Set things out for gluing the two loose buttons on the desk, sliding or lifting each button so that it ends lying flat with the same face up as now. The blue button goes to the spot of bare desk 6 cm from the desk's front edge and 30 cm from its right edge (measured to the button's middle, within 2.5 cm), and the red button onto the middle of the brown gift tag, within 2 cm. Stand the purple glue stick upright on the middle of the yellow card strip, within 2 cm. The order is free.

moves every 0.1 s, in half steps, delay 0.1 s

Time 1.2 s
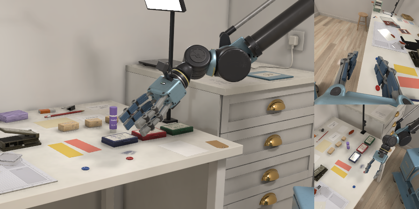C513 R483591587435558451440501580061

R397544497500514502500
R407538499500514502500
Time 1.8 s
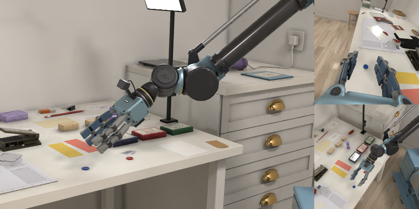C513 R458603587429557458449500586061

R482528496
hold
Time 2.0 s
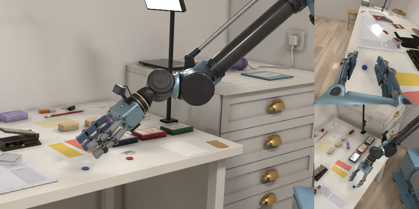C513 R456607586429557458449500586061

hold
hold
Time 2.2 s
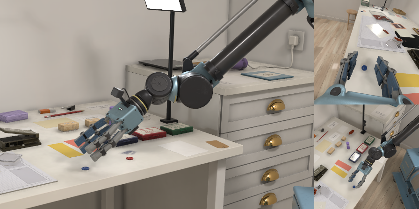C513 R455608586429557458449500586061

hold
hold
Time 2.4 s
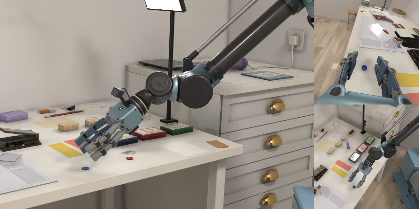C513 R455607586429557458449500586061

hold
hold
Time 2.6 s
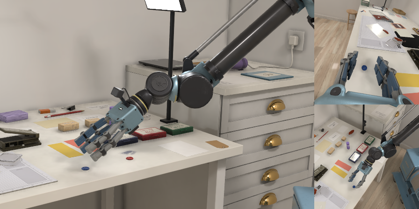C513 R455607586429557458449500586061

R500500496
hold
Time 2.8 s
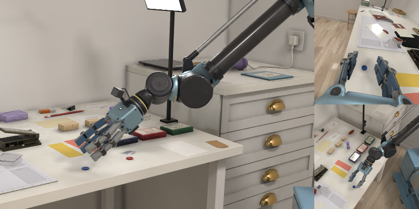C513 R455607586429557458449500586061

hold
R500502498500500500480
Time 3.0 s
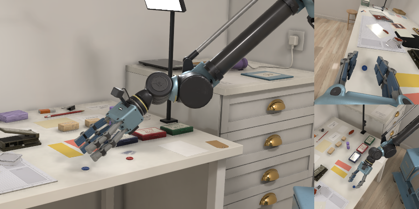C513 R455608586429557458449500586061

R493514495
R487528493
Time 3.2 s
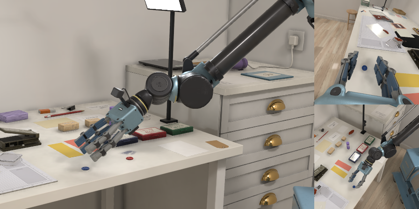C513 R455608586429557458449500586052

R487534493
R493530495
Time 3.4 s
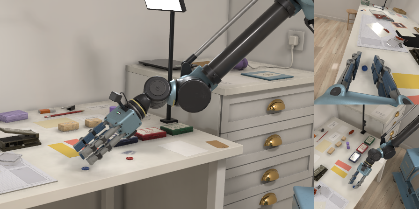C513 R454611586429557458449500586041

R498524496
R498516498502500500500
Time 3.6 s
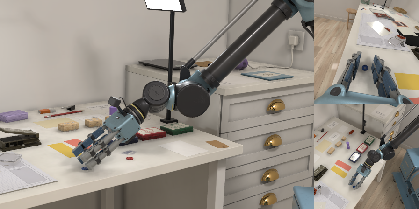C513 R453614585429557458449500586041

R500508498
hold
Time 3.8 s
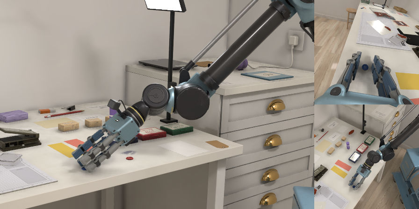C513 R453615585429557458449500586041

hold
R500504498500500500490
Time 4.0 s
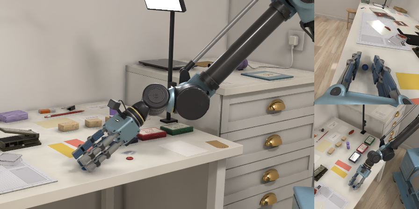C513 R453615585429557458449500586041

R500504498500500500490
R500504498502500498490
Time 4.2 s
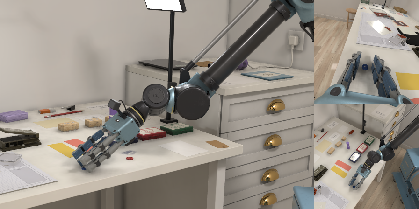C513 R453615585429556458449500586039

R500504496502500498490
R500504498502500500490
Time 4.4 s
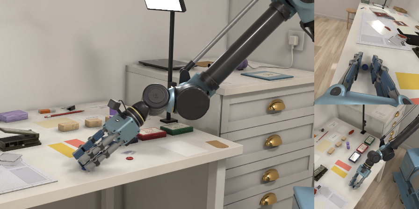C513 R453615585429557458449500586031

R500504498500500500490
R498504500500500500496
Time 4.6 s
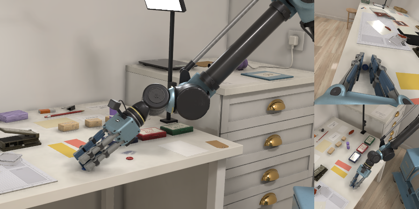C513 R453615585429556458449500586022

hold
hold
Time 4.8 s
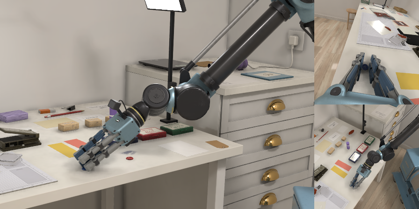C513 R453616585429556458449500586022

hold
R500500498500500500500
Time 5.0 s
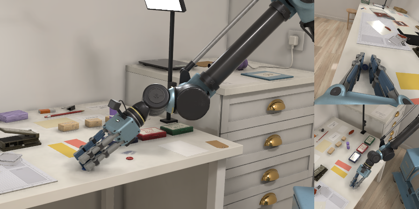C513 R453616585429556458449500586022

hold
hold
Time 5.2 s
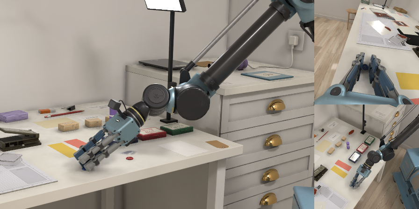C513 R453615585429556458449500586022

hold
hold
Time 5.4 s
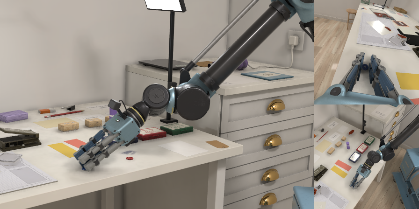C513 R453615585429556458449500586022

R502484500
R504470500
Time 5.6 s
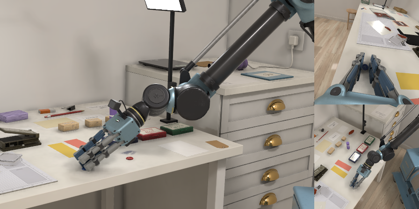C513 R453615585429556458449500586022

R508462503
R508466503
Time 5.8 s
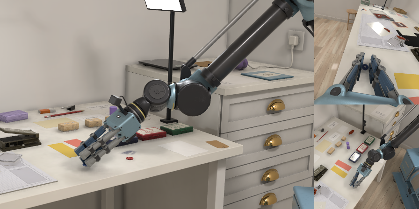C513 R454612586429556458449500586022

R506478503
hold
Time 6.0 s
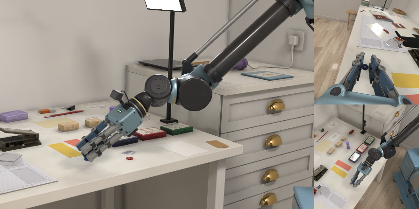C513 R455608586429556458449500586022

hold
hold
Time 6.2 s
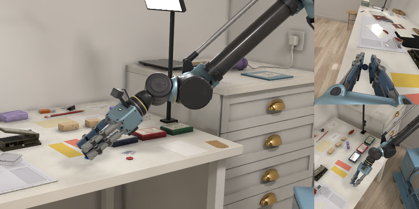C513 R455608586429556458449500586022

R521500510500502500500
R545498526500504500500
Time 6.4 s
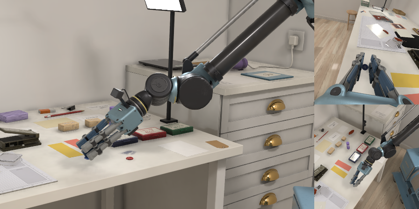C513 R455608586429556458449500586022

R570496544500506500500
R585498552500508500500
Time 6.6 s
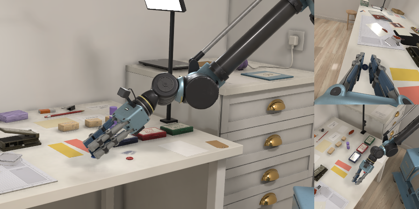C513 R461608590428556459451500587022

R598498559500508500500
R600498561502508500500
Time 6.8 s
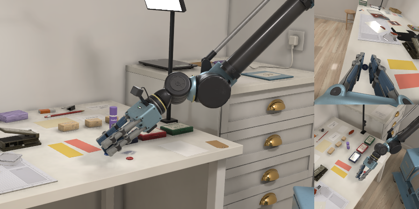C513 R470608596427556461453500588022

R600498563502508500500
R600498561502508500500
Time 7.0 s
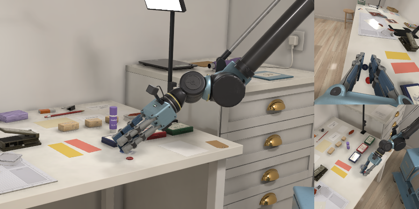C513 R480607602426556463455500590022

R596506559500508498500
R587516552500508498500
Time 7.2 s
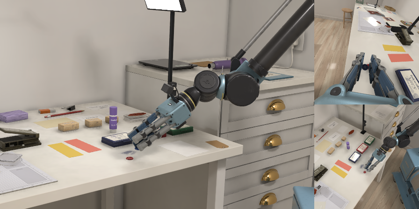C513 R490607609424555465458500591022

R559528535
R534536519
